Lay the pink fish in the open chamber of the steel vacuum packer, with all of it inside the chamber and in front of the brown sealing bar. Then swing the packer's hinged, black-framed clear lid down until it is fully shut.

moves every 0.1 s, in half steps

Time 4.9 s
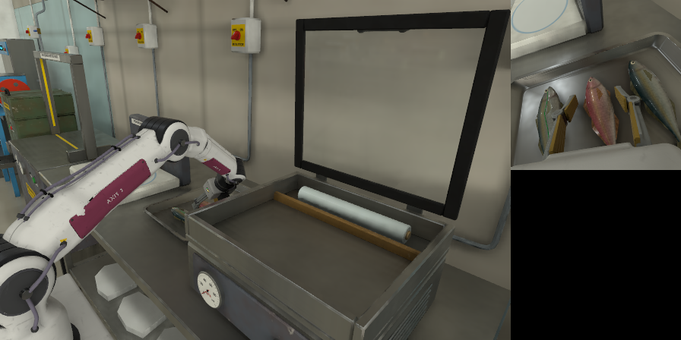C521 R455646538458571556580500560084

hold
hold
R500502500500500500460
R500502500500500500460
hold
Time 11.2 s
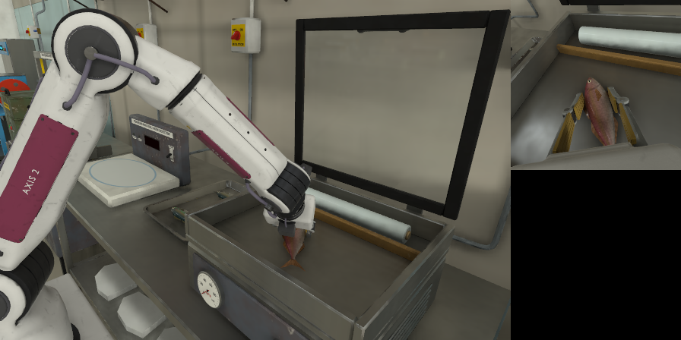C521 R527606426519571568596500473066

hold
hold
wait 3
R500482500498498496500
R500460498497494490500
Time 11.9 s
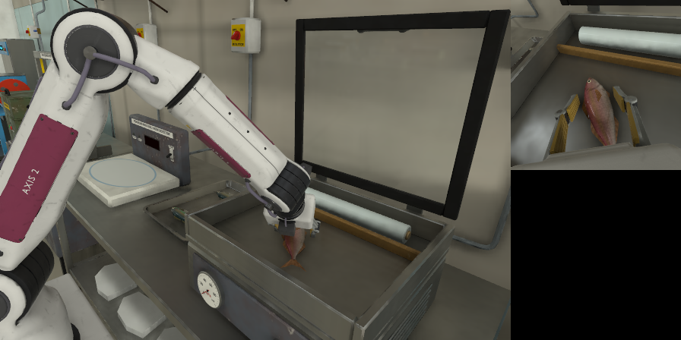C521 R527605426520571567596499473077

R500428498494490483500
R502404500491486475505
R505380509488484467500
R508366517488482463518
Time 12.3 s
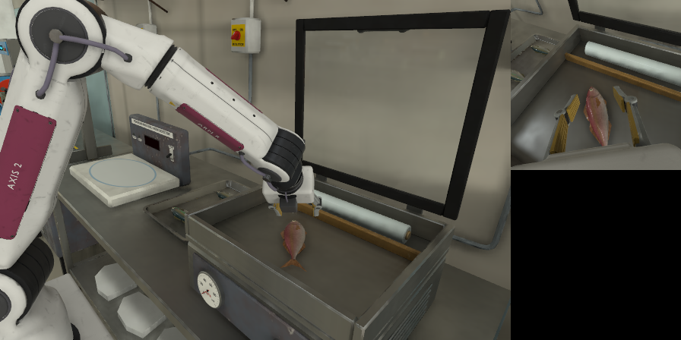C521 R528590427525571565597484481077

R509358525488480461500
R512358531488480461525
R512358537488480461500
R513358541489482459513
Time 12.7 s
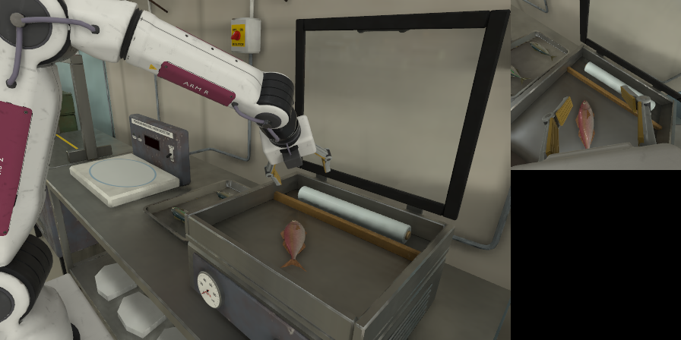C521 R529567431533570564593463493111

R513356543489482459500
R513358545491484459514
R513358545491484459500
R511358547491486459512
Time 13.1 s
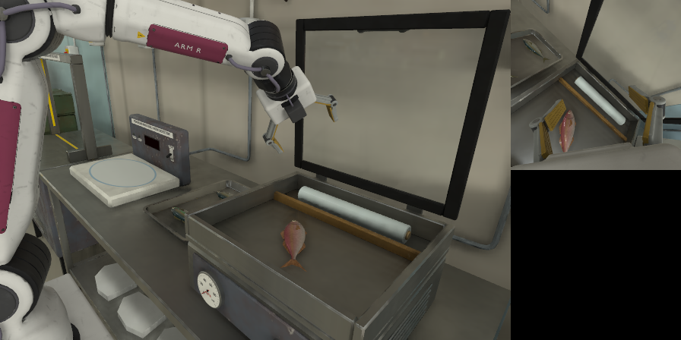C521 R532545438542565563582443504137

R511358547491486459500
R512358549491486457500
R514360551491486457500
R516360553493488455500
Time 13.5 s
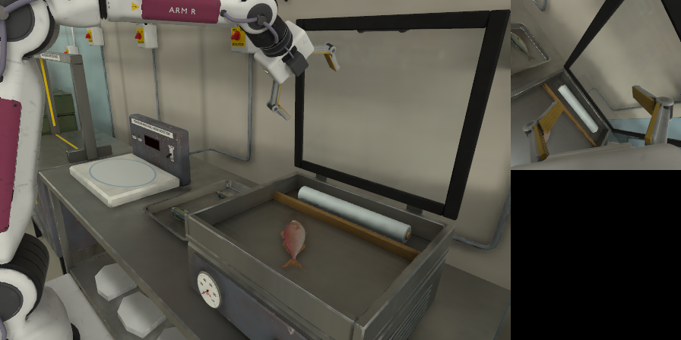C521 R534522446551558563566426513144

R521364558493488455500
R527368561491488453500
R538380570489488453500
R551394577487488453500
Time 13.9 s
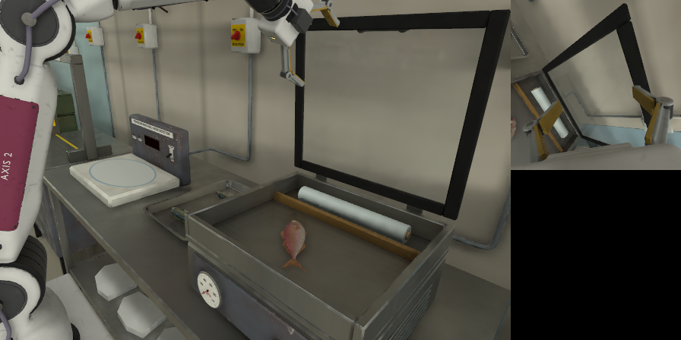C521 R538502456560548564545414522144

R563426579488492461500
R569456579489494471500
R566480567
R557492556
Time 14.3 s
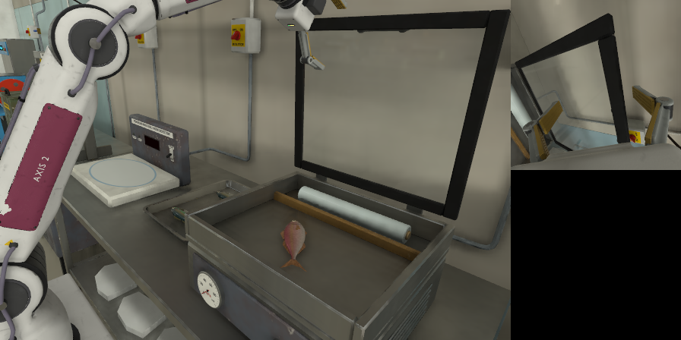C521 R548494468565543563531410529144

R543498541
R532500533
R520500520502500498500
hold
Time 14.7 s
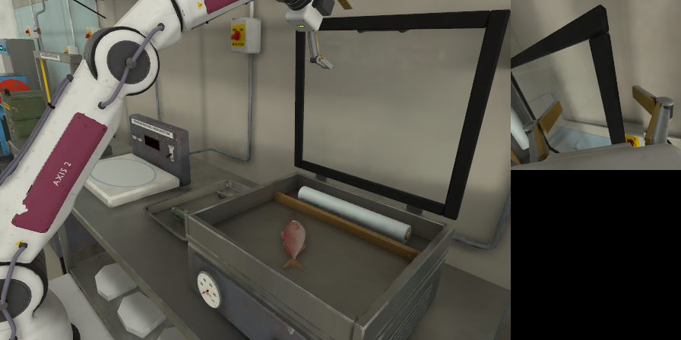C521 R553494472565542563530409529144

hold
hold
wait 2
R500500500500500500460
R500500500500500500460
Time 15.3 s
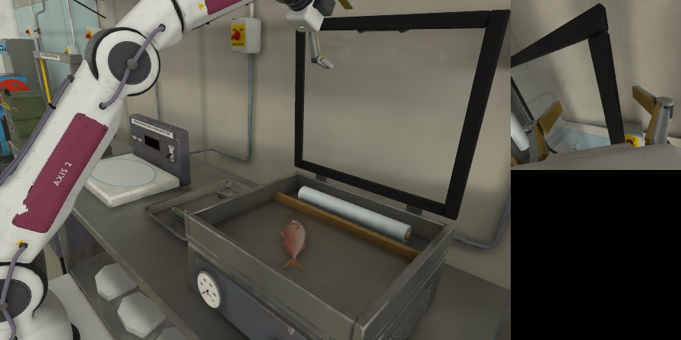C521 R554494473565542563530409529144

R500500500500500500460
hold
R500500500500500500460
R500500500500500500471
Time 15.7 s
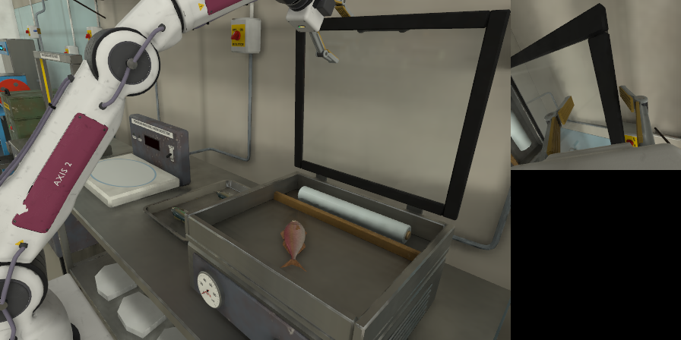C521 R554494473565542563530409529097

hold
hold
R493502495
R484504486498500502500
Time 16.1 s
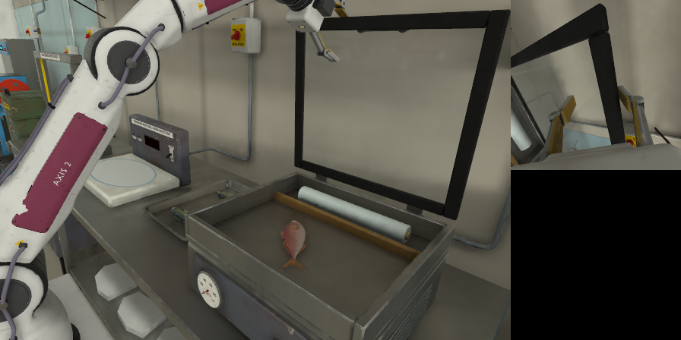C521 R553494472565542563530409529093

R471506473496500504500
R459510460493500507500
R448512450491500509500
R441514442491500509500
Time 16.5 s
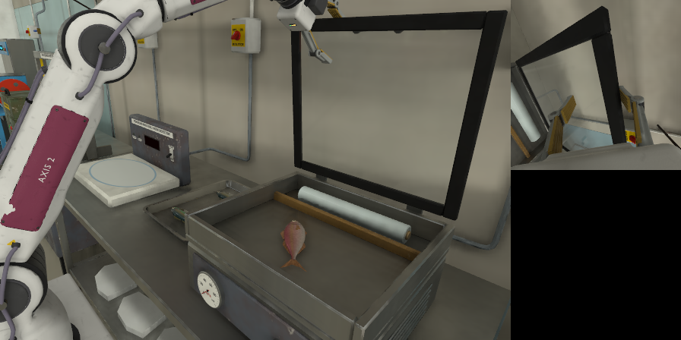C521 R547495466564546562533411532093

R432516433489500511500
R423518424489500511500
R412522413487500512500
R405526406487500512500
